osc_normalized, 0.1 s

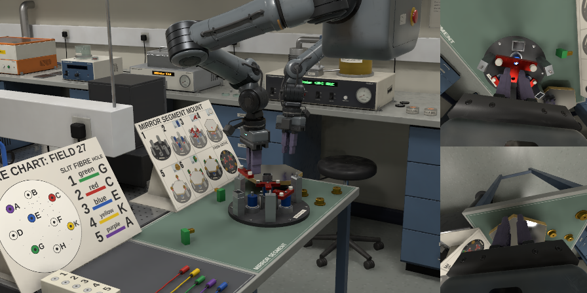R 382 -327 94, 0 17 -98, -100 1 0, 18. L 309 69 150, 0 0 -100, 80 -60 0, 17. Base. Camera -481 1535 695, 51 -82 -27, -85 -52 -2

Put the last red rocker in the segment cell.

[0.000, 0.000, 0.000, 0.000, 0.000, 0.000, 0.62, -0.008, -0.039, -0.080, 0.000, 0.002, 0.045, 1.00, 0.000, 0.000, 0.000]
